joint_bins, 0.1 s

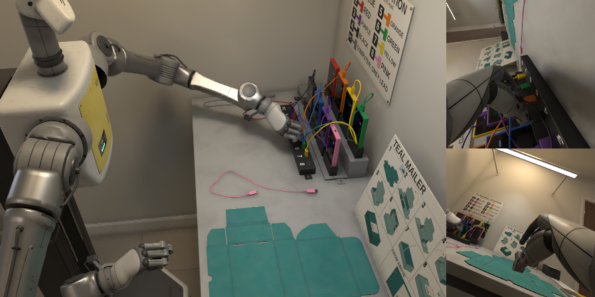R joints -15 69 -69 120 -111 -75 145, 276 -237 100, 84 31 -44, 47 -2 88, 9, tips 17 33 122, 18 68 124, 7 47 81, -11 44 71. L joints 28 49 -42 78 -65 16 49, 732 258 64, 86 4 -51, -6 100 -4, 7, tips 17 -34 123, 18 -67 124, 7 -47 80, -11 -44 71. Torso joints 802. Base. Camera 399 -912 1025, 3 76 -65, 100 -8 -4

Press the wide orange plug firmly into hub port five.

128 128 128 128 128 128 128 22 128 128 128 128 128 128 128 128 128 128 128 128 128 134 126 134 127 132 127 17 128 128 128 128 128 128 128 128 128 128 128 128 128 128 128 128
